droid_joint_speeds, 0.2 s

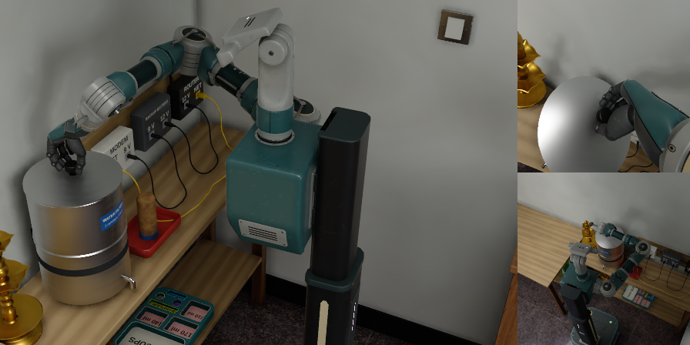R joints 104 23 -89 107 -113 89 -95, 532 48 341, 0 0 -100, 100 -3 0, 34, tips 15 22 124, 21 70 125, 4 72 125, -13 67 122, -28 68 110. Torso joints 641. Base. Camera -392 1258 1331, 29 -77 -56, -93 -36 1

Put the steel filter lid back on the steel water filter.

[0.20, -0.01, 0.16, -0.08, 0.24, 0.14, -0.13, 0.30, 0.001, -0.052, 0.001, 0.001, 0.049, 0.005, 0.005, 0.057, 0.000, -0.004, 0.070, 0.000, -0.005, 0.080, -0.003, 0.000, 0.000, 0.000, 0.00]
